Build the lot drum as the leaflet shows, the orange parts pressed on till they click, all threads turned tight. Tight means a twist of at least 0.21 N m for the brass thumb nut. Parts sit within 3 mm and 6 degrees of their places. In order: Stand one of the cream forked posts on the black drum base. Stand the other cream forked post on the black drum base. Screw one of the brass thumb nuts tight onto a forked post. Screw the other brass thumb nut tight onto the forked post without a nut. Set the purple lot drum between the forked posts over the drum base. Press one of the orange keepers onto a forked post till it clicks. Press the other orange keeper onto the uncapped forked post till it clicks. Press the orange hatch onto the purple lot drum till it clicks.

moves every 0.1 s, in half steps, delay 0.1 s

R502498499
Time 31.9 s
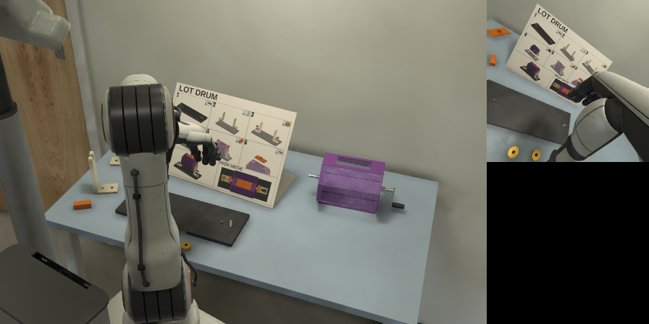C535 R461720547499600500555500583136t521485675i530648677m506649678r482650673l460647646e463608427

Ri499500500m500497500
Ri497500500m500473498r500485502l500497502
Ri494500500m501438479r501441491l502469509
Ri493500499m502423446r502416458l509424494
Rm503444439r503429424l511413454
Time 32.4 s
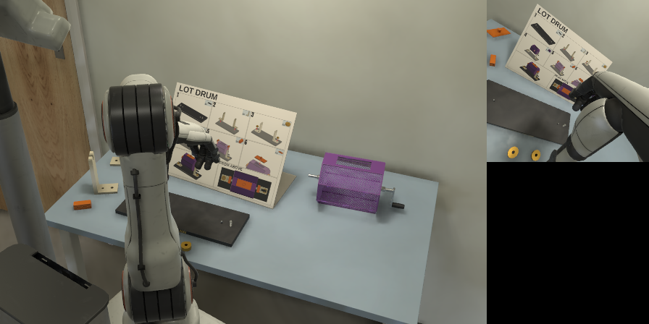C535 R461720547499600500555500583119t521485675i525648677m506601667r483609671l461627654e463608427

Rm502476456r501467433l506445432
Rm501495483r501494465l502484452
R501500497m500498491l499503479
Ri499501500m500500493r501500498l501501494
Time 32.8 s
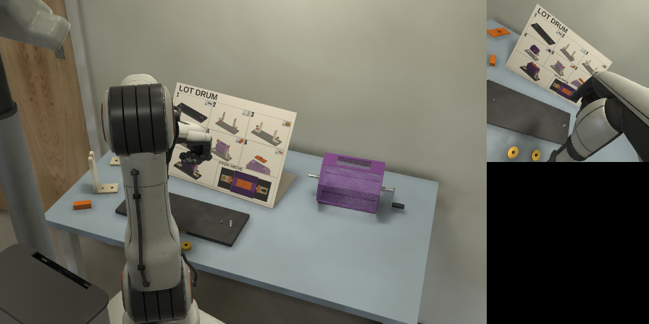C535 R461720547499600500555500583097t521484675i522643678m509562612r485557596l469554591e463608427

R507498510500504500500t500506501i499496500m500500495l501501495
R516498530500508500500t500511501i500490500
R527500556500518500500t500514501i500488500
R538500577500528500500t500513500i500489500
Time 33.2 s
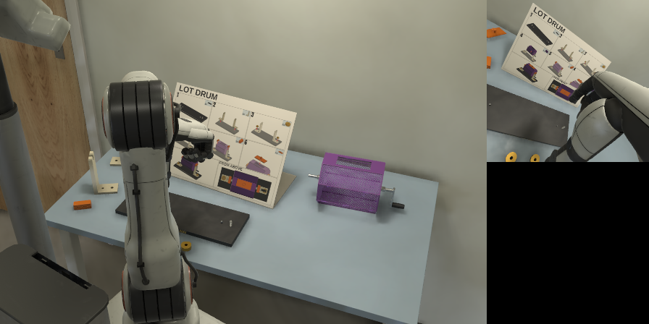C535 R463720552499600500559500581084t522493676i521635678m509562606r486557594l470555585e463608430

R546500591500538500500t500512500i500488500
R552500604502548499500t500513500i500488500
R554500607501554497500t500513500i500489500
R550498603501556497500t500512500i500488500
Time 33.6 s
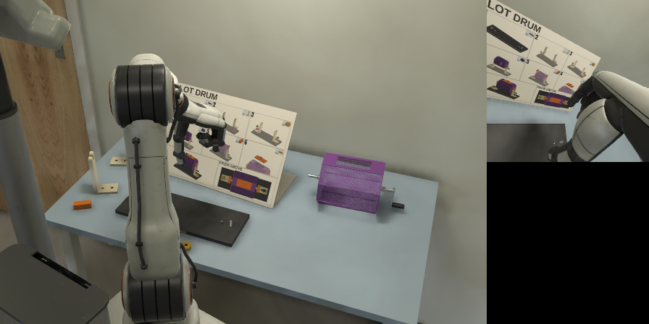C535 R473720572499600500581501559061t522509677i521620678m509562606r486557594l470555585e460612452

R546498596503552496500t500511500i500488500
R543498586503546496500t500510500i500488500
R542500580501542497500t500510500i500488500
R536498572502536499500t500509500i500489500
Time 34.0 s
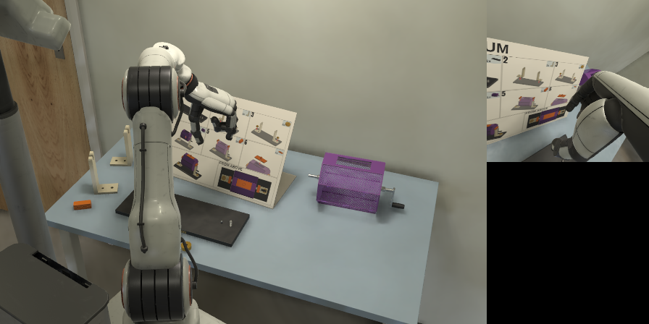C535 R482719593499600499597501526040t522523677i522606678m509562606r486557594l470555585e459625478

R531500563502528499500t500510500i500494500
R529498559502522499500t500510500i500496500
R528498553502518499500t501515497i502482496m500500498r500501497l500500498
R523498544502514499500t500501500i500498500m500501500r500501500l501500500
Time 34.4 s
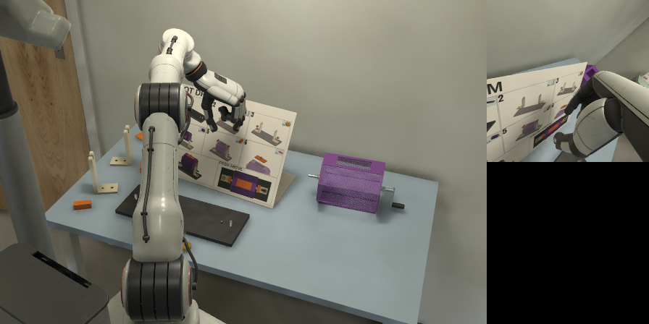C535 R489719607499600499600501505023t522535677i522598678m509562605r486557594l470555585e460643496

R515498528502508499500t500504499i500495499m500501500r500501500l501500500
R507498512502504499500t499496502i498508502m500500501r500500501
hold
hold
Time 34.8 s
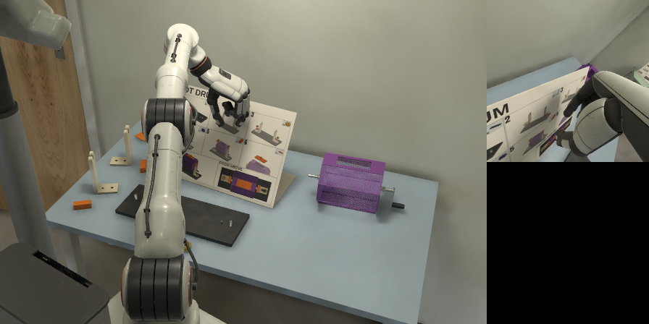C535 R491719613500600500600500499018t522538676i522593678m509562605r486557594l470555585e461656505

hold
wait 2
R502496495
hold
hold
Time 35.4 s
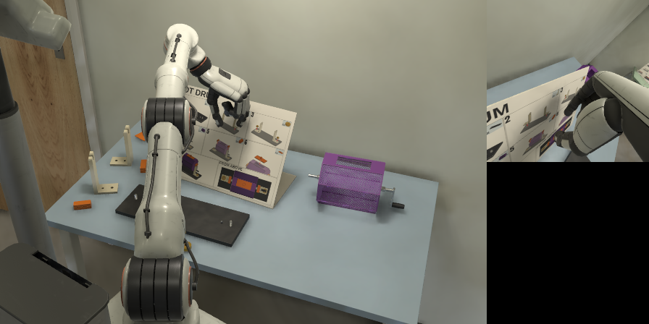C535 R491719613500600500600500499021t521536677i522595678m509562605r486557594l470555585e461656504

hold
hold
Ri500501500 B498505500
Rm499500500 B496515500
B493526500
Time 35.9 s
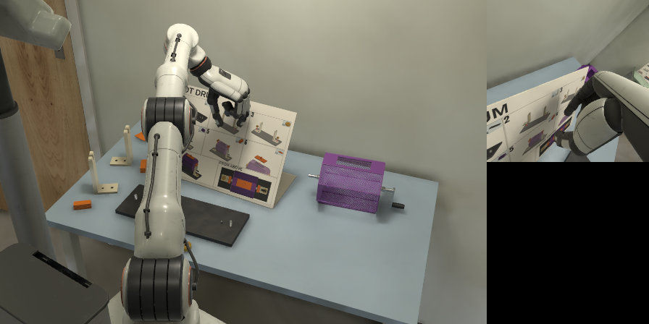C535 R491719613500600500600500499021t521536677i522595678m509562605r486557594l470555585e461655504

B490535500
Ri500501500 B487544500
B485551500
B484557500
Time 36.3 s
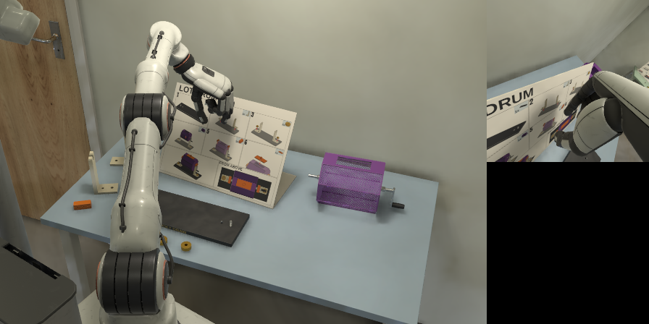C535 R477719617500600500600500499021t521536677i522595678m508562606r486557594l470555585e446655509

B483561500
Ri501500500 B482564500
Rm499500500 B481565500
B481565500
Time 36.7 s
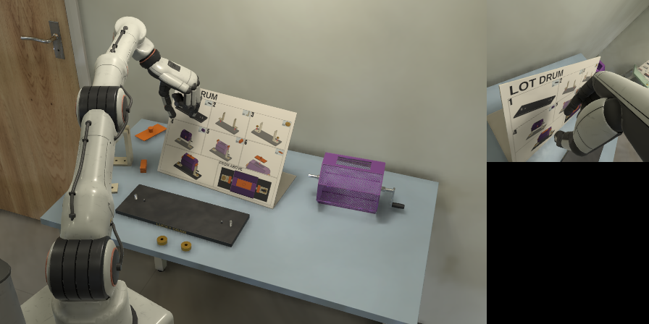C535 R451719625500600500600500499021t521536677i523596678m508562606r486557594l470555585e421656517

B482562500
B484556500
Rm499500500 B486550500
B489541500
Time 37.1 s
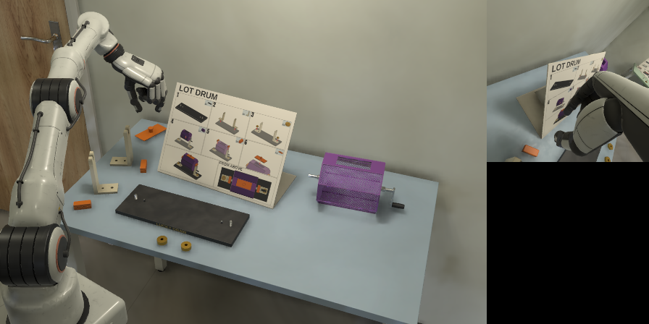C535 R424719633500600500600500499021t521536677i524596678m507562606r486557594l470555585e394656525

B491534500
Ri500501500 B493523500
B496513500
Ri501501500
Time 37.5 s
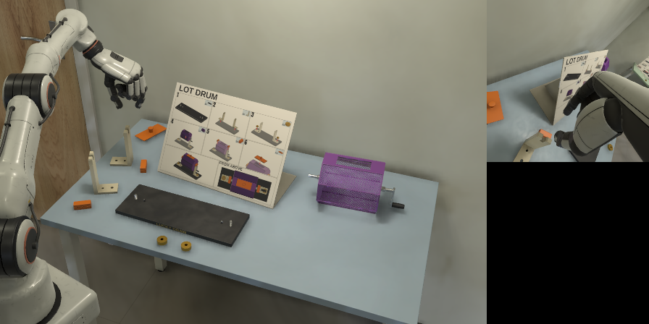C535 R410719638500600500600500499021t521536677i524596678m507562606r486557594l470555585e379655530

hold
Ri501500500
Rm499500500
hold
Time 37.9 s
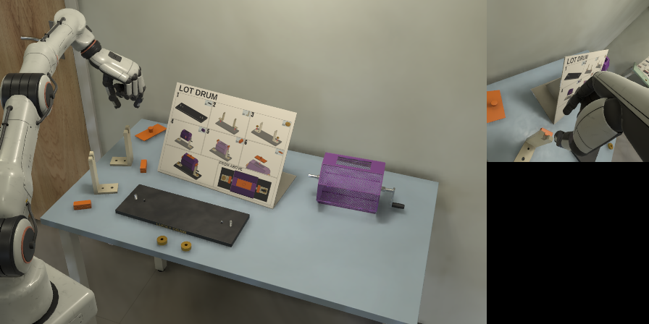C535 R409719638500600500600500499021t521536677i525596678m506562606r486557594l470555585e379655530

hold
hold
R501500497
R501512497e501518502
R501530497e500534500
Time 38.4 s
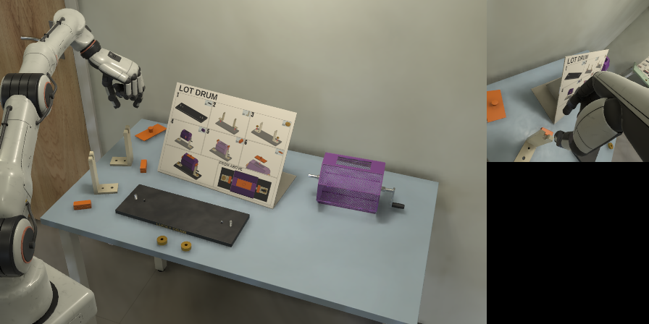C535 R409719639500600500600500499021t521536677i526596679m506562606r486557594l470555585e378656530

R500546496i501500500e500544500
R500550496e500546500
R501548497e500546500
R501540497e501544502
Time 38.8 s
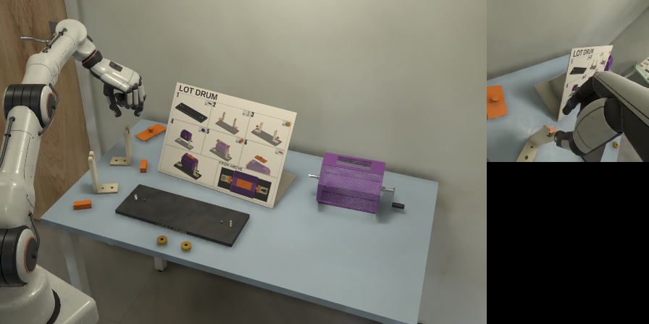C535 R409729638500600500600500499021t521536677i527596679m506562606r486557594l470555585e378664530

R501536497e500542500
R500532496e500544500
R501520497e500538500
R501504497
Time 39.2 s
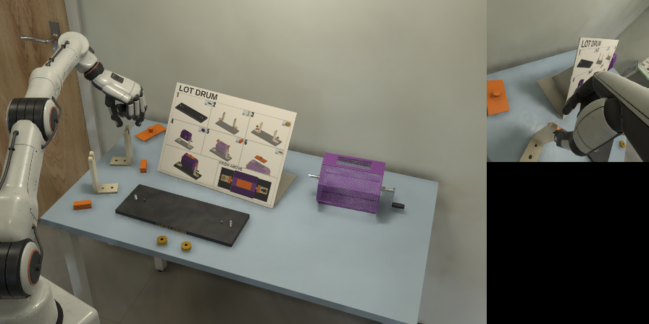C535 R409738638500600500600500499021t521536677i527596679m506562606r486557594l470555585e378672530

hold
Ri499500500
hold
hold
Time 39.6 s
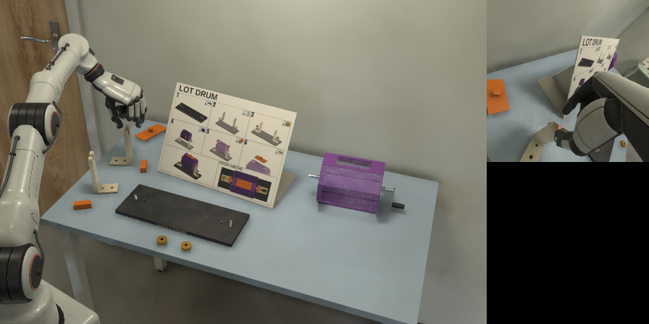C535 R409738638500600500600500499021t521536677i527596679m506562606r486557594l470555585e378675530

R492488493
R484480491
R486482491
hold
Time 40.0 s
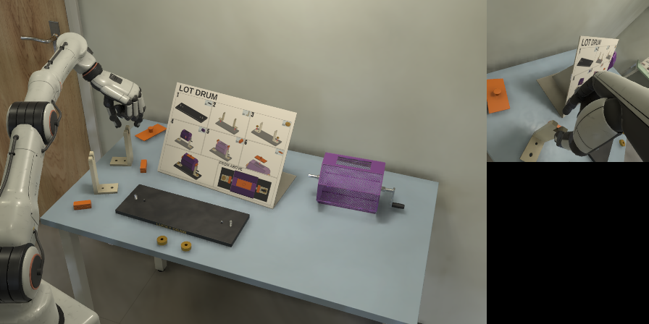C535 R407736638500600500600500499021t521536677i526596679m506562606r486557594l470555585e378673529

hold
hold
R501498497t500498500i500503500
Rt500492500i499508500
Rt500489500i499512500
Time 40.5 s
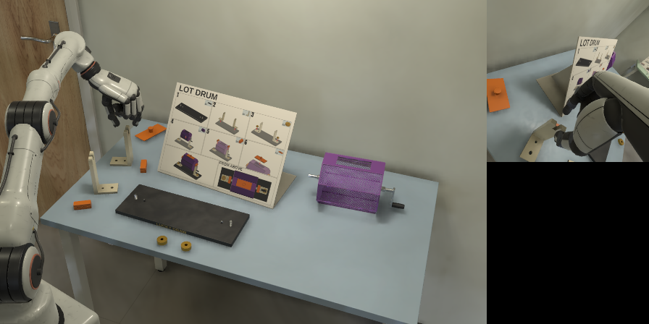C535 R407736638500600500600500499022t521536677i526596679m506562606r486557594l470555585e377673529

hold
hold
hold
hold
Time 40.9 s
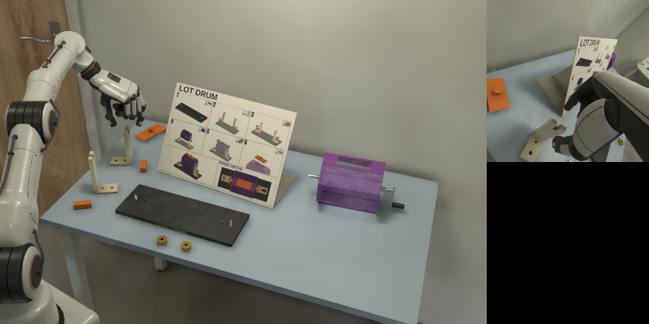C535 R407736638500600500600500499038t521525677i526608679m506562606r486557594l470555585e377673529

Ri499500500
hold
hold
Ri499500499m501500500
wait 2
Rt500504499i499499500
Rt500510499i498493500m501500500
Rt500511500i498490501
Rt500504500i499490500
Rt500503500i499496500
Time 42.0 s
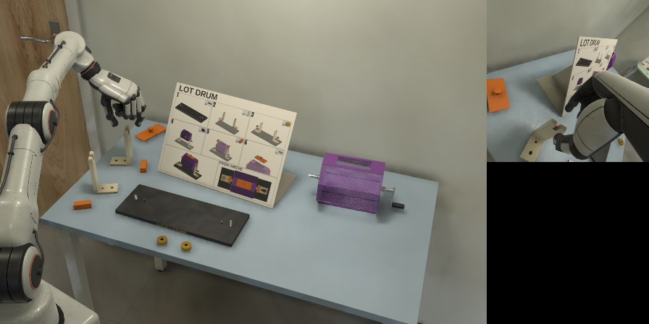C535 R407736638500600500600500499028t521533676i523603678m507562605r486557594l470555585e377673529

Rt500499500
Rt501511498i501489498m500500498r500500498l500500499
Rt500501500i500498500m500500501r500500501l500500501
Rt501508498i501492498m500500499r500500499l500500499
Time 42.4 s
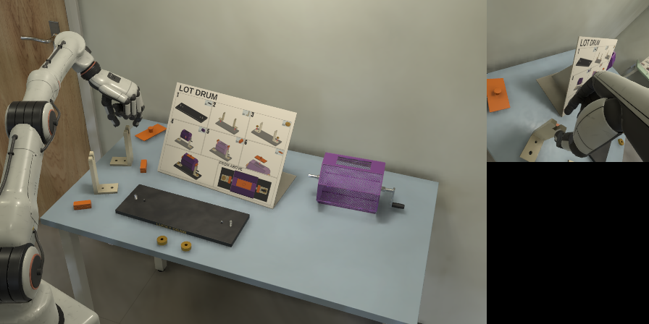C535 R407736638500600500600500499017t522539676i523594677m508562604r486557593l470555584e377673529

Rt501520494i502480494m500500497r500501497l500501497
Rt500504499i500496499m500500499r500500499l500500499
Rt500509498i500491498m500500497r500500497l501500498
Rt499484504i498515504m500500503r500500503l500500502
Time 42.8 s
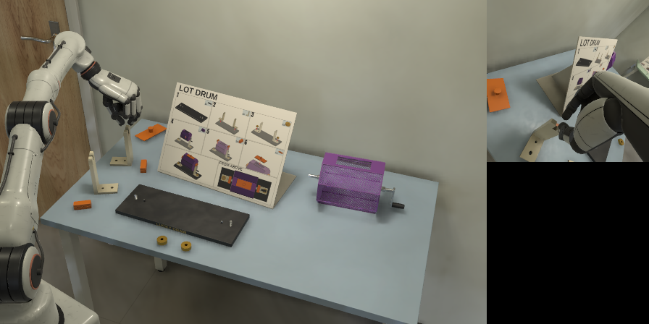C535 R407736638500600500600500499001t522550673i524584675m508562603r486557592l469556583e377673529

Rl501500502
Rr500500503l500500502
R501500497t499502501i499500501
R501516497t500506500
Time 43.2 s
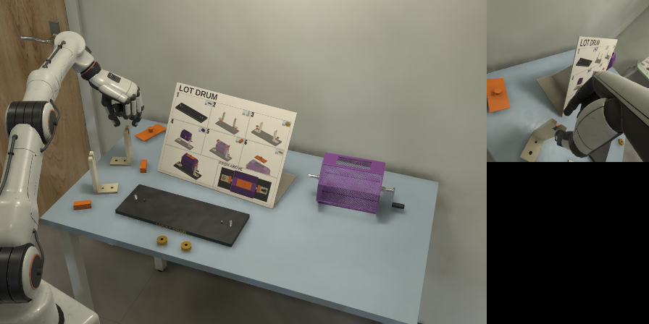C535 R407736638500600500600500499020t521537676i523595678m508562605r486557594l470556584e377673529

R501536497502500499500i500496500
R501550497t500505500i500495500
R500552496i501495500m499500501
R500542496i501495500
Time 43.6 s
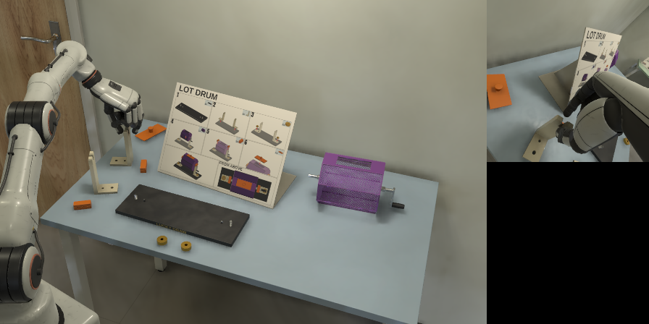C535 R407745638500600500600500499010t521545676i523591678m508561605r486557594l469556584e377673529

R501528497t500503500i501494499
R501510497t500503500i500494500
R501502497t500504500i500495500
Rt500504500i501496500
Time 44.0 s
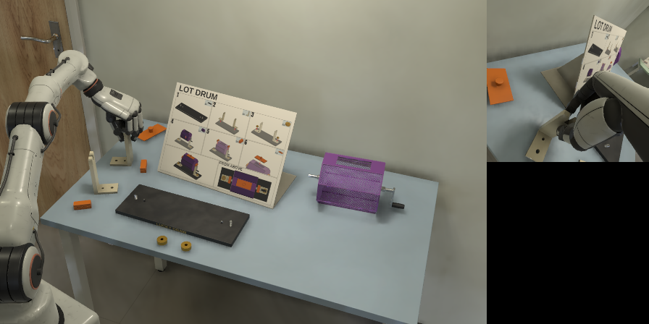C535 R407750638500600500600500499003t522548676i524584678m507561606r486557594l469556584e377674530

Rt500504500i501495500
Rt500501500i500495500
Rt500502499i499498499
Rt501507498i500495498m501500497r500500498l501500498
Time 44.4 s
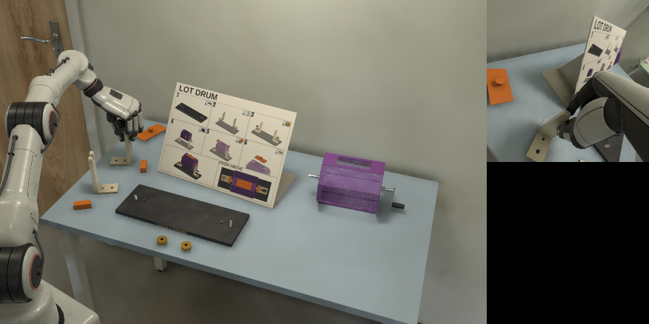C535 R407750638500600501600500499000t521549677i524580679m507561606r486557594l469556584e377674530

Rt501513496i501491496m501499495r500500496l501501496
Rt501513496i501490496m501500495r500500496
Rt501513496i501489496m501500495r500500496l501501496
R501492497m501500495r500500496l501501497
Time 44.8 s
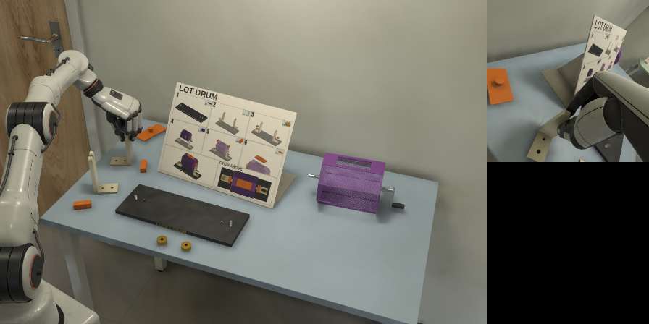C535 R407750638500600501600500499000t521552676i524580678m508561601r486557590l470557581e377674530

R502474495r500500496l501501497
R506454486501502502500m500500496r500501496l500501497
R518442457501508502500m500500496r500501496l500500497
R531446422500514500500m500500496r499501496l500501497
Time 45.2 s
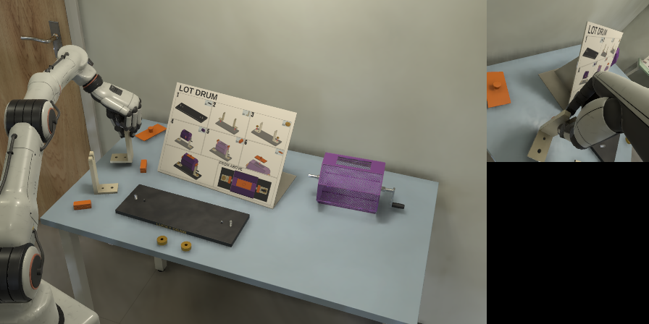C535 R408745636500600501600500498000t521552676i524580678m509561596r486558585l470558577e378672528

R543458393500520500500m500500496r499501496l500501497
R551474378500524500500
R553486373497526499500m500501497r500502498l500501498
R553490373496528500500
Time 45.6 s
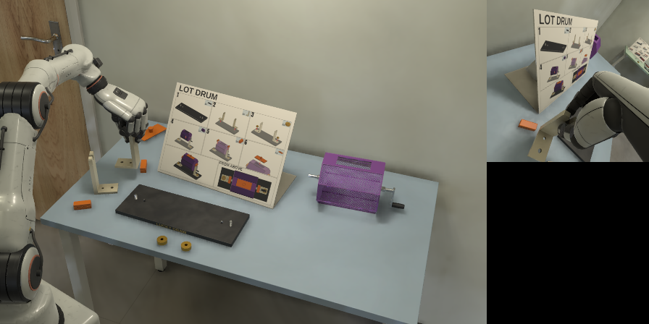C535 R417738613500600502599501483000t521552676i524580678m509562591r486559581l469559573e381653514

R552492375496526500500m500502498r500502499
R549494384497522499500
R540498404497518499500
R530502428496512500500
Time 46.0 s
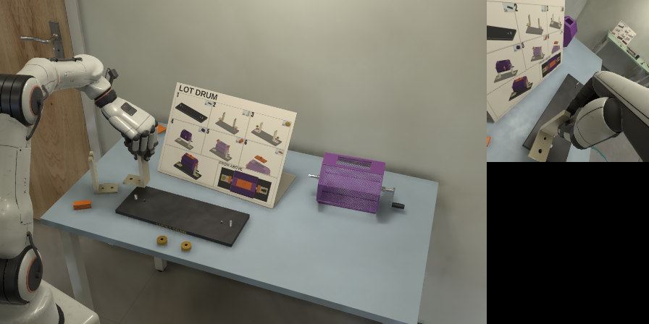C535 R428737588500600502594501466000t521552676i524580678m509564589r486560580l469560572e385640498

R519510454
R514514470497502499500
R507510483
hold
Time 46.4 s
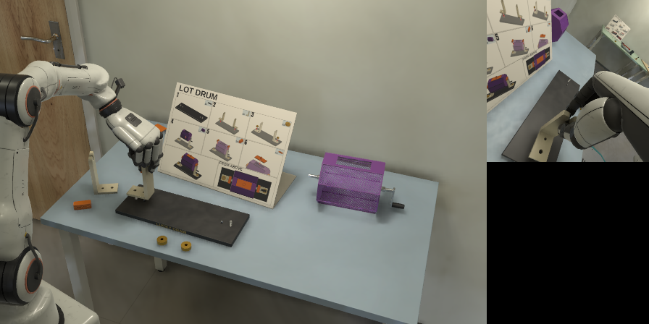C535 R432740579500600501593500463000t520552676i524580678m509564589r486560580l469560572e386637492

hold
hold
R499502498500510500500
R497504499500516500500
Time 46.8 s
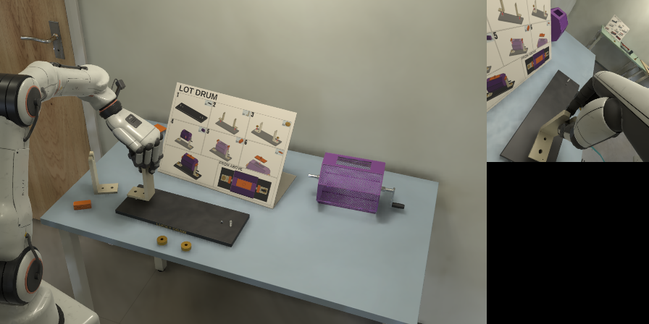C535 R432740579500600500593500462000t521552676i524580678m509564589r486560580l469560572e386637492

hold
R499500498500504500500
hold
R501496497503500501500
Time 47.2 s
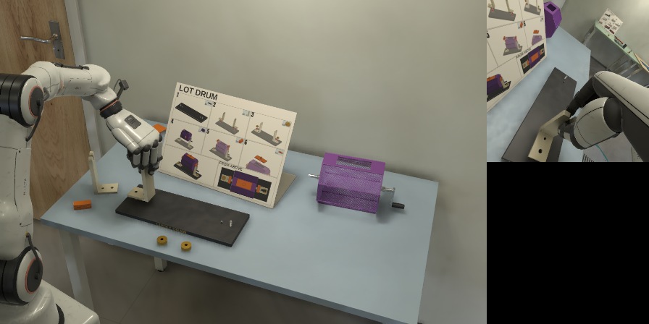C535 R431741579500600500590500456000t521552676i524580678m509564589r486560580l469560572e386638495

hold
hold
R501498497501500502500
R500500496504500503500
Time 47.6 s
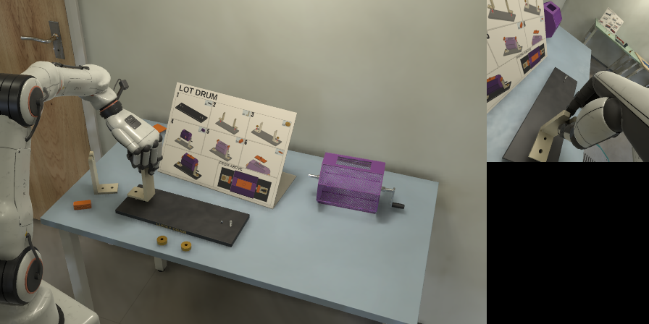C535 R431741580500600501590501456000t520552676i524580678m509564589r486560580l469560572e386638494

R500506496
R500512496
R500516496
R501514497
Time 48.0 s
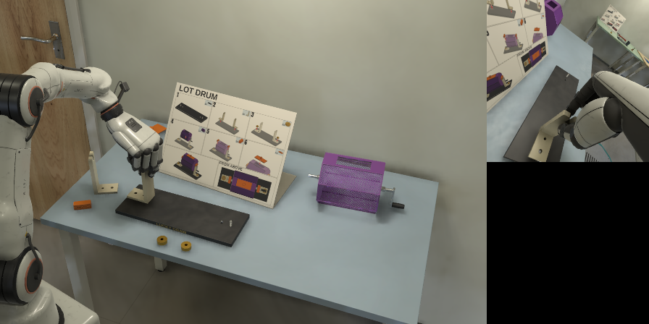C535 R431744579499600503590502456000t521552676i524580678m509564589r486560580l469560572e387638494

R501514497
R501512497
R501506497
hold
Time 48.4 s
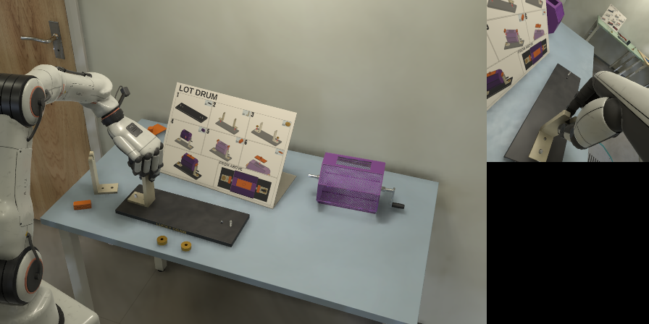C535 R431747579499600503590502456000t520552676i524580678m509564589r486560580l469560572e387639495

hold
Rt501506498i500494498
R499496498t500499500i500499500
Ri500501500
R501496497t500499500i500502500
Rt500499500i500503500
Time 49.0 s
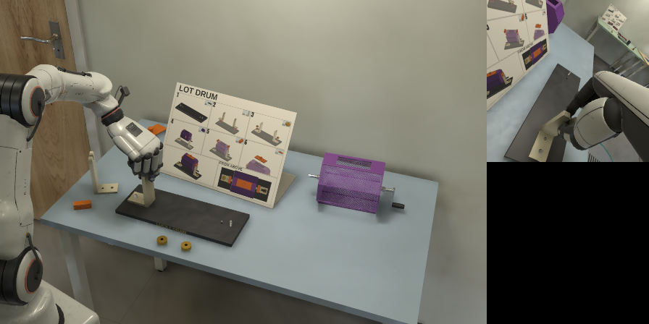C535 R431747579499600503590502456001t520550676i524580678m509564589r486560580l469560572e387639495

Rt500498500i500503500
Rt501491500i499509500m500499506r500499502l501497503
Rt501489500i498510500r500497509l500498504
Rt501493500m500498511l501497508
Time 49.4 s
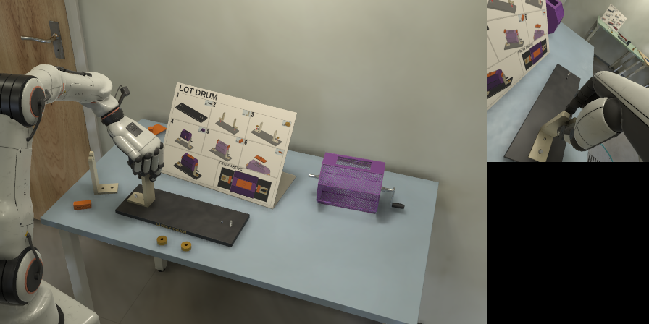C535 R431747579499600503590502456006t520547676i523585678m509564590r486560580l469559573e387639495

R499488498t501499500i499502500m500500506r500499505l500499506
R499466498t500498500i499504500m500502505r500500503l500499503
R494436501500496500500t500497500m500500503r500500503l500500502
R481406508500486500500m499500503l501500502
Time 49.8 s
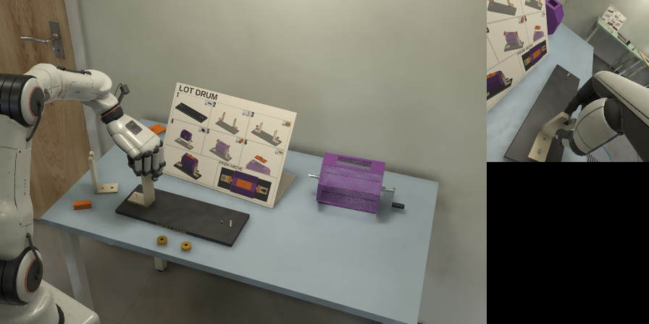C535 R431744579499600503590502456016t521540676i522593678m509563600r486558589l469556580e387638494

R455404517498476501500m499500503r500500503l501500502
R418434534497466499500m500500503r500500503l501500502
R390474549497456499500l500500502
R377508554499454498500m500499502
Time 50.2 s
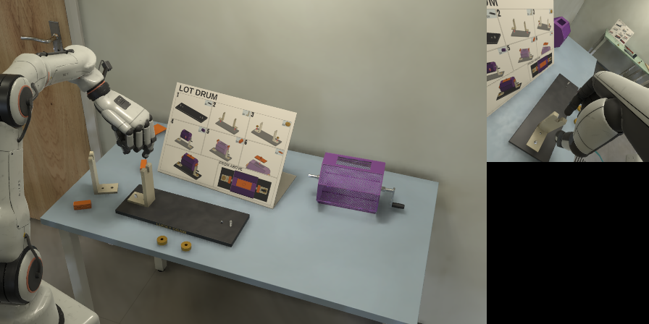C535 R422726584499600502596502471021t521537676i521596678m509563603r486557593l470556583e383635488

R379528553499456498500
R386536549500460500500
R406534541501470502500
R435532527501484502500
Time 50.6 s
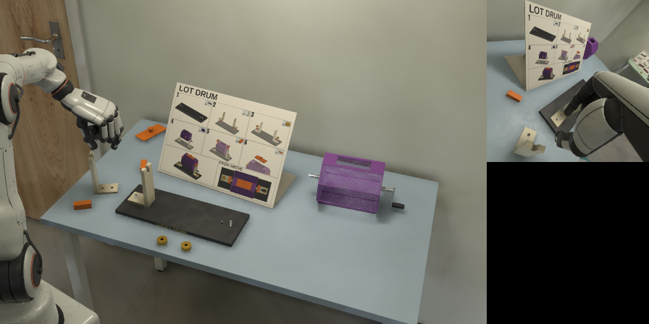C535 R396730595501600500600499503021t521537676i521596678m509562605r486557594l469556584e375636491

R463528515501492502500
R485516506
hold
hold
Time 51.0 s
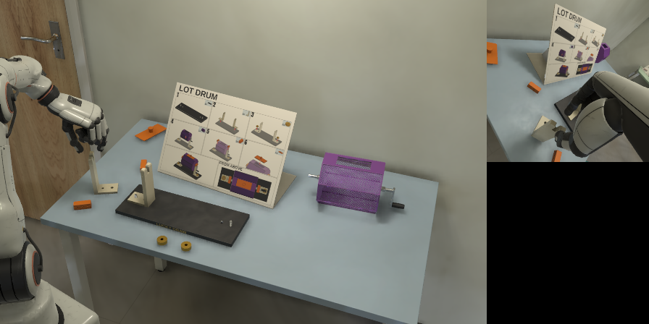C535 R386736599501600500599499511021t521537676i521596678m509562605r486557594l469556584e372639495

hold
R501518497501500502500t500504500i500496500
R503538496i500495500
R503552496501500502500t500504500i500495500
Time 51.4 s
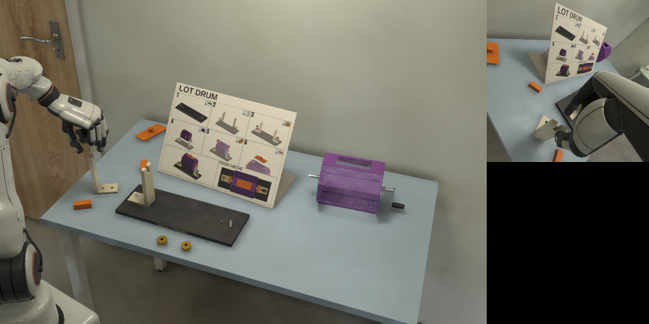C535 R386737599500600500599500511020t521537676i521596678m509562605r486557594l469556584e372639495

R501552497501500502500t500504500i500495500
R501542497i500495500
R501528497t500503500i500495500
R501514497t500503500i500494500
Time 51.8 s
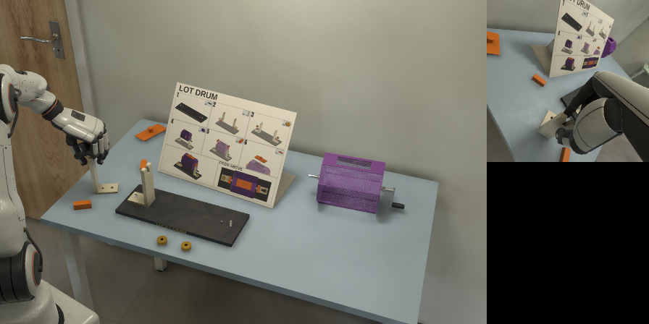C535 R386748599499600500599501511011t521543676i522589678m509562605r486557594l469556584e372641498

Rt500504500i500494500
Rt500504500i501494500
Rt500504500i501494500
R501498497t500504500i501494500
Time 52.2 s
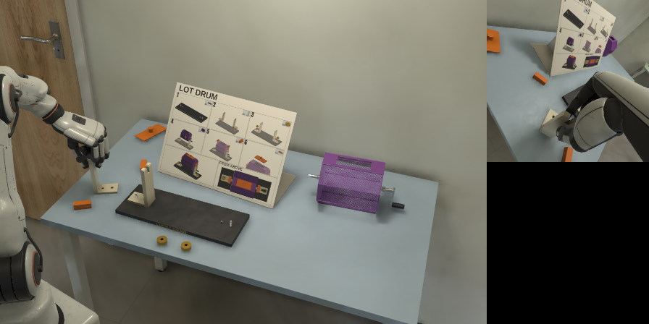C535 R386750599499600500599501511004t521547676i522582678m509562605r486557594l469556584e372641499

Rt500504500i500496500
Rt500501500i500497499
Rt500505498i501492497m500500498r500500498l501500499
Rt501510497i502488496m500499495r500500496l501501496
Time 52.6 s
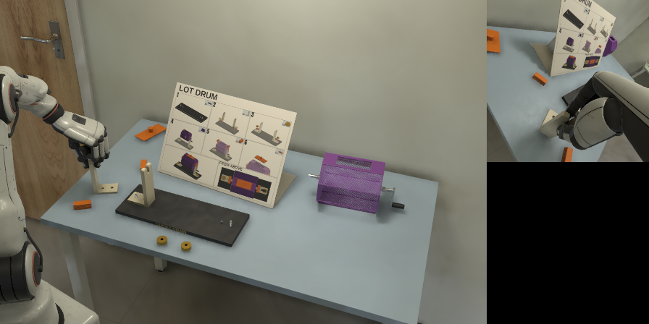C535 R386750599499600501599501511000t521549677i523579679m509562605r486557594l469556584e372641499

Rt501512496i502487495r500500496
R501494497t501513497m500500495r500500496l501501496
R504476498m500500495r500500496l501501497
R512456501500502500500t501513496r500500496l500501497
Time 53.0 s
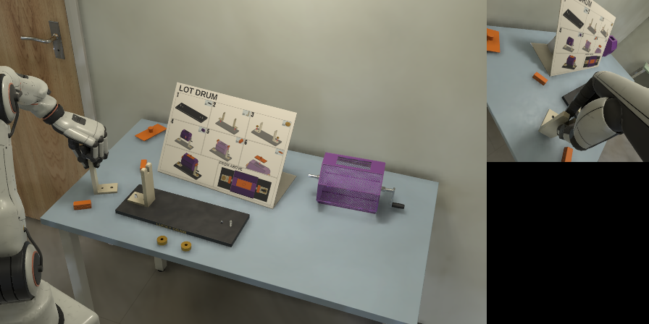C535 R386750599499600500599501511000t521549676i523577678m509561600r486557589l470557580e372641499

R544446506500506500500i502487496m500500496r499501496l500501497
R579448513500508500500m500500496r499501496l500501497
R611462518500510500500
R627480521500514500500m500500496r500501496l500501497
